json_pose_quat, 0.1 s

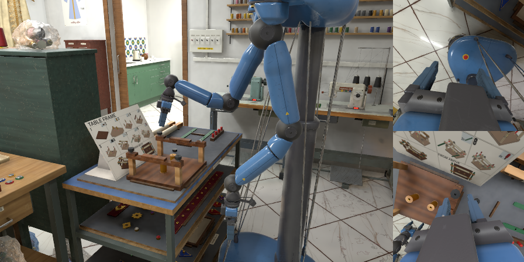R 569 -134 990, 24 8 -97, 30 -95 0, 43. L 176 216 623, 0 0 -100, 0 -100 0, 94. Base. Camera 154 1357 1436, 14 -94 -30, -99 -15 0
{"right": {"position": [0.569, -0.134, 0.990], "rotation": [0.022, -0.980, -0.153, -0.127], "gripper": 0.043}, "left": {"position": [0.176, 0.216, 0.623], "rotation": [0.001, 1.000, -0.001, 0.002], "gripper": 0.094}, "base": [0.000, 0.000, 0.000]}

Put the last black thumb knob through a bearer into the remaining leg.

{"right": {"position": [0.553, -0.166, 0.980], "rotation": [0.020, -0.983, -0.135, -0.123], "gripper": 0.048}}
